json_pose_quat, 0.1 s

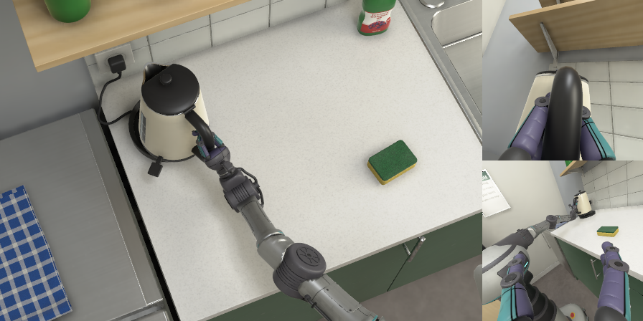R 361 -87 1122, -28 96 -7, 92 25 -29, 83, tips 0 -50 96, 8 49 97, -8 49 97. L 288 707 1109, 35 70 63, 88 -47 3, 0, tips 0 -13 89, 8 13 87, -8 17 87. Camera -338 330 2589, 37 17 -91, 40 -92 -1
{"right": {"position": [0.361, -0.087, 1.122], "rotation": [0.600, -0.518, -0.516, -0.325], "gripper": 0.083, "thumb": [0.000, -0.050, 0.096], "index": [0.008, 0.049, 0.097], "middle": [-0.008, 0.049, 0.097]}, "left": {"position": [0.288, 0.707, 1.109], "rotation": [0.460, -0.362, -0.234, -0.776], "gripper": 0.000, "thumb": [0.000, -0.013, 0.089], "index": [0.008, 0.013, 0.087], "middle": [-0.008, 0.017, 0.087]}}

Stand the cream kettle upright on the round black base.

{"right": {"position": [0.361, -0.088, 1.122]}, "left": {"position": [0.286, 0.704, 1.114], "rotation": [0.464, -0.349, -0.226, -0.782], "thumb": [0.000, -0.022, 0.083], "index": [0.008, 0.030, 0.067], "middle": [-0.008, 0.024, 0.080]}}
